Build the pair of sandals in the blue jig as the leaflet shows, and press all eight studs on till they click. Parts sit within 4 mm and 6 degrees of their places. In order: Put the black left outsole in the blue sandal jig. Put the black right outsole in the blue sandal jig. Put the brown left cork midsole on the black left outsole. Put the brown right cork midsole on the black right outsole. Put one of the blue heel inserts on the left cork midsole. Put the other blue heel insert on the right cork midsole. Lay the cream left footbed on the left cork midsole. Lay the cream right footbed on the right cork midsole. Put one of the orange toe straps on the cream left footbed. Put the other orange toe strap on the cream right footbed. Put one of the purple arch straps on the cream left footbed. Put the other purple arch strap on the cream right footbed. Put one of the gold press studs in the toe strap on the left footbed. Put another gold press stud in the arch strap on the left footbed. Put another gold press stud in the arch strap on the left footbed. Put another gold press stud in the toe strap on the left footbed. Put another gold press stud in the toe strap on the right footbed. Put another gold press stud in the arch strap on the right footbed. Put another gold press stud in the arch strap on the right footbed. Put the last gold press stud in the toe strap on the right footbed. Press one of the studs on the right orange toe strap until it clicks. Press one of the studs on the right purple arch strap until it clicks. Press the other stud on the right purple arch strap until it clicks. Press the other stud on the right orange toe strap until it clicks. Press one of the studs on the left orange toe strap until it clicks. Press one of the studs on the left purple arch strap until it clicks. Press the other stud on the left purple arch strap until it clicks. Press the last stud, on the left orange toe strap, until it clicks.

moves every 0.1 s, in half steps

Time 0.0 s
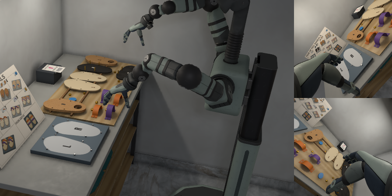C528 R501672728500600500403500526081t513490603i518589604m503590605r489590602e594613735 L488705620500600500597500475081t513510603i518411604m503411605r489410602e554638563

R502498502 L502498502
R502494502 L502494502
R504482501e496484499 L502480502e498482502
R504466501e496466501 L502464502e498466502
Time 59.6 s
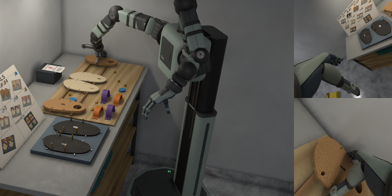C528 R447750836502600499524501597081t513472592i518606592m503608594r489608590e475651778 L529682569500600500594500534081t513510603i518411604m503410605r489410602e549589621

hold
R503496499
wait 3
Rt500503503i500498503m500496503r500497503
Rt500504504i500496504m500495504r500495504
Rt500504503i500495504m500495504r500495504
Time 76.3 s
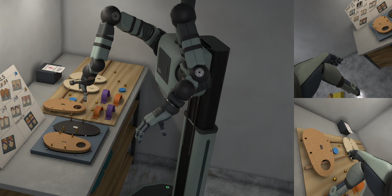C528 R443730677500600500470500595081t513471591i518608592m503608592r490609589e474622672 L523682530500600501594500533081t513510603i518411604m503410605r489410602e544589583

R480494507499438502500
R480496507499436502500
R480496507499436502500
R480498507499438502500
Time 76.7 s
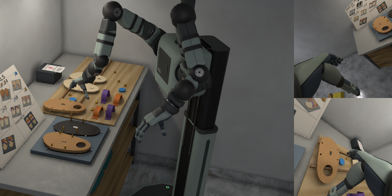C528 R439729678499600499429500571081t513471591i518608592m503608592r490609589e476618675 L523682530500600501594500533081t513510603i518411604m503410605r489410602e544589583

R480500507499438502500
R480502507499438502500
R480502507497436501500
R480502507497436501500
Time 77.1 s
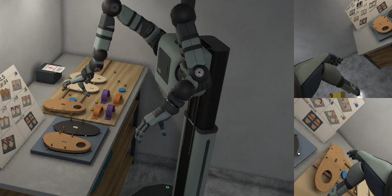C528 R433729679499600497403500525081t513471591i518608592m503608592r490609589e474615685 L523682530500600501594500533081t513510603i518411604m503410605r489410602e544589583

R482502508497436501500
R482504508497436501500
R480504507498436499500
R478506506498436499500
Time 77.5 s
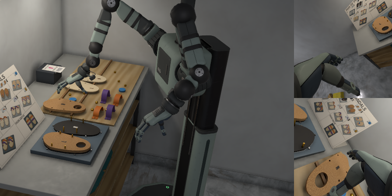C528 R429730681500600496402500479081t513471591i518608592m503608592r490609589e472616704 L523682531500600500594500533081t513510603i518411604m503410605r489410602e544589583

R479506504498436499500
R481508505498436499500
R481508505497436501500
R481510505497436501500
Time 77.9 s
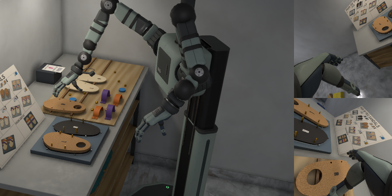C528 R424732682503600495423499437081t513471591i518608592m503608592r490609589e470621715 L523682531500600500594500533081t513510603i518411604m503410605r489410602e544589583

R480512503498436499500
R479514504499436497500
R479516504498436499500
R481520503498438499500
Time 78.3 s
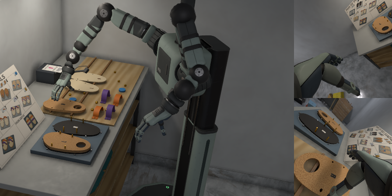C528 R419736683505600496461499408081t513471591i518608592m503608592r490609589e465632717 L523682531500600500594500533081t513510603i518411604m503410605r489410602e544589583

R483526504499442497500
R486532503499454497500
R490532503500468500500
R497520501499482502500
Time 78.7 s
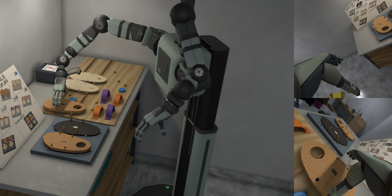C528 R416743683508600498491499400081t513471591i518608592m503608592r490609589e461647716 L523682531500600500594500533081t513510603i518411604m503410605r489410602e544589583

hold
R502500501500500500500
R502498501
hold
Rm500501500r500500501
